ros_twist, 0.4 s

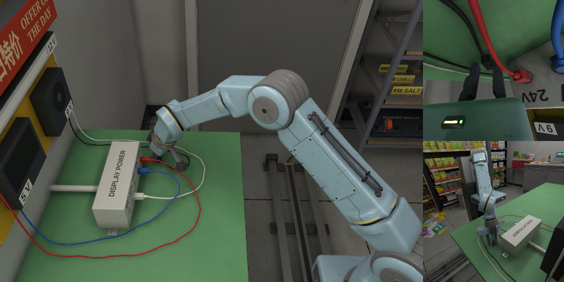R 622 -394 19, 37 -14 -92, 54 84 9, 25. Camera 450 359 821, 0 -72 -70, -100 -2 1

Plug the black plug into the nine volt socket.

twist: {linear: {x: -0.002, y: 0.000, z: 0.000}, angular: {x: 0.00, y: 0.00, z: 0.00}}
gripper: {position: 0.000}
